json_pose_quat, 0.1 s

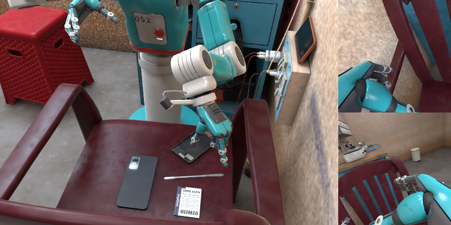R 445 7 855, 57 74 -36, 78 -62 -3, 63, tips 10 -8 81, 14 69 82, 3 70 83, -8 70 80, -19 69 68. L 529 230 669, 26 -7 -96, -54 -84 -9, 47, tips 10 8 81, 10 -69 82, 4 -29 49, -7 -26 44, -14 -26 39. Camera 904 251 1110, -72 -18 -68, -23 97 -1
{"right": {"position": [0.445, 0.007, 0.855], "rotation": [0.257, -0.747, -0.351, -0.503], "gripper": 0.063, "thumb": [0.010, -0.008, 0.081], "index": [0.014, 0.069, 0.082], "middle": [0.003, 0.070, 0.083], "ring": [-0.008, 0.070, 0.080], "little": [-0.019, 0.069, 0.068]}, "left": {"position": [0.529, 0.230, 0.669], "rotation": [0.005, -0.949, 0.285, -0.135], "gripper": 0.047, "thumb": [0.010, 0.008, 0.081], "index": [0.010, -0.069, 0.082], "middle": [0.004, -0.029, 0.049], "ring": [-0.007, -0.026, 0.044], "little": [-0.014, -0.026, 0.039]}}

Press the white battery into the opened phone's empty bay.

{"right": {"position": [0.446, 0.007, 0.847]}, "left": {"position": [0.529, 0.231, 0.661], "middle": [0.004, -0.028, 0.050], "little": [-0.014, -0.026, 0.040]}}
